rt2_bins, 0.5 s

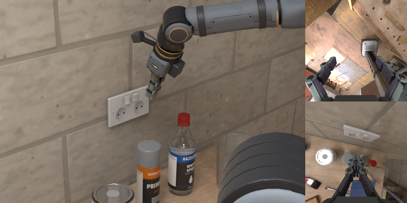R 496 -615 344, 25 -39 -89, -57 -80 20, 0. L 399 338 454, 0 0 -100, 0 -100 0, 106. Camera 463 577 850, 2 -91 -41, -100 -3 2

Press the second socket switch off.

0 139 102 111 118 108 113 255 128 128 128 128 128 128 0
